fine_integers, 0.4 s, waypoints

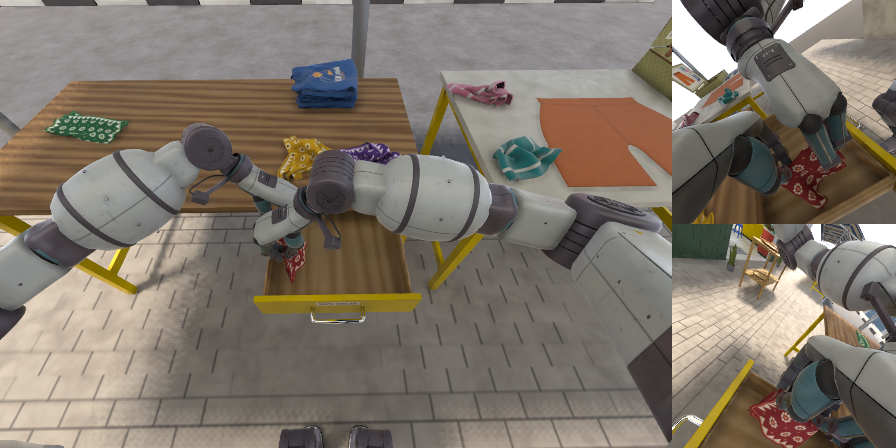R 488 121 854, 2 0 -100, -2 100 0, 0, tips 22 51 151, 29 71 154, 6 69 153. L 575 132 852, -3 0 -100, -1 100 0, 0, tips 23 -54 151, 31 -71 154, 6 -66 152. Base. Head 0 56. Camera 198 0 1406, 56 0 -83, 0 -100 0
48785,12054,85358,-260,31213,-32,0,2183,5064,15125,2855,7083,15433,639,6904,15300,57523,13215,85172,92,-31125,2,0,2254,-5398,15121,3056,-7103,15431,612,-6645,15216,0,0,0,5,9761

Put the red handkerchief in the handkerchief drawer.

48938,4045,79263,-257,31083,1512,0,2391,7070,14311,2870,5441,14795,665,6271,15006,57665,5190,79080,125,-31063,-1721,0,2426,-7255,14275,2938,-5399,14727,637,-6286,15032,-3,10,0,5,9751
